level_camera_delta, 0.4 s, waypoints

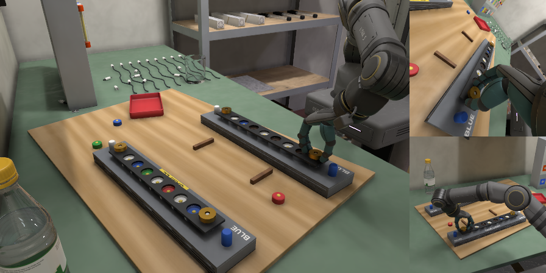R 218 341 557, 0 100 -1, -49 0 87, 33, tips 13 16 104, 17 62 105, 3 61 105. Base. Camera 411, -1 47 88, 100 3 0

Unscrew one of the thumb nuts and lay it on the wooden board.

R500500500500505500497t500502500i500497500m500497500 B500500500
